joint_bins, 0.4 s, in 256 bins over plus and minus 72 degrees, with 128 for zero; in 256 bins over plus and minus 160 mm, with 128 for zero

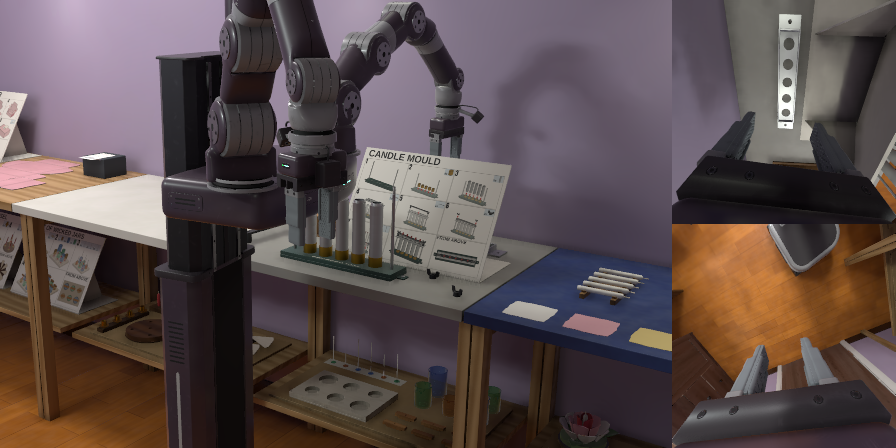R joints 40 23 -14 133 0 38 -15, 300 -387 315, 0 0 -100, 42 91 0, 47. L joints 77 50 3 78 -1 47 86, 173 679 231, -1 3 -100, -32 -95 -3, 78. Torso joints 810. Base. Camera 823 -1442 649, -40 88 -26, 91 42 1

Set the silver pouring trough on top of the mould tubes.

128 128 128 128 128 128 128 127 126 151 132 113 130 118 137 210 128 128 128 128
